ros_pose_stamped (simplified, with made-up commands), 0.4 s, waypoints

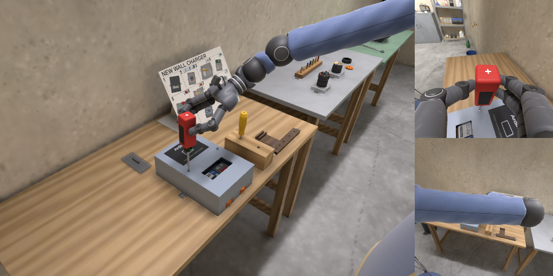R 709 -335 277, 30 81 -51, 94 -34 2, 35, tips 0 -27 174, 15 31 178, -15 31 178. Base. Camera 202 212 790, 50 -63 -60, -77 -63 2
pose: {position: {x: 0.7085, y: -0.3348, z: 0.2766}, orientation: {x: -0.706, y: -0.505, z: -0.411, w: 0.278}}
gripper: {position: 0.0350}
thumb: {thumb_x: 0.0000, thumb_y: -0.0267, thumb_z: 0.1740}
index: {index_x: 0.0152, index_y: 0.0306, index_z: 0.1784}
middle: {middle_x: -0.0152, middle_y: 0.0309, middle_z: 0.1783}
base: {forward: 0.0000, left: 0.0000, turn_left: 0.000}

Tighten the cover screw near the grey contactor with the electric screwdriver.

pose: {position: {x: 0.7069, y: -0.3346, z: 0.2705}, orientation: {x: -0.713, y: -0.499, z: -0.408, w: 0.276}}
gripper: {position: 0.0204}
thumb: {thumb_x: 0.0000, thumb_y: 0.0028, thumb_z: 0.1623}
index: {index_x: 0.0152, index_y: 0.0022, index_z: 0.1686}
middle: {middle_x: -0.0152, middle_y: 0.0030, middle_z: 0.1685}
